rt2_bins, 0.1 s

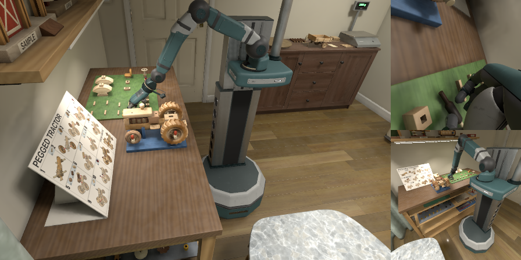R 39 -625 856, -33 -14 -93, 41 -91 -1, 12, tips 17 28 106, 18 65 108, 6 43 74. Base. Camera 1198 -534 1560, -79 17 -59, 18 98 4

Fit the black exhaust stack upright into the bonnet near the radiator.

0 128 128 127 128 128 128 222 128 128 128 128 128 128 128 128 128 128 128 128
